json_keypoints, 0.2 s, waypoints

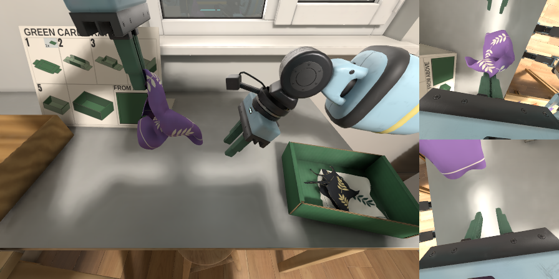R 505 -51 856, 0 49 -87, 100 1 1, 31. L 492 114 1029, -2 0 -100, -100 0 2, 2. Base. Head 0 46. Camera 243 0 1147, 70 0 -72, 0 -100 0
{"right": {"points": [504.7, -109.7, 961.0, 479.6, -51.0, 856.3, 530.3, -50.7, 856.5]}, "left": {"points": [494.1, 113.9, 1148.9, 481.1, 113.6, 1029.1, 502.9, 113.6, 1028.8]}, "base": [0.0, 0.0, 0.000], "head": [-0.001, 0.799]}

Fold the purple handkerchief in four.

{"left": {"points": [494.1, 113.9, 1137.9, 482.0, 113.6, 1018.1, 502.0, 113.6, 1017.8]}, "base": [0.0, -0.1, 0.000]}
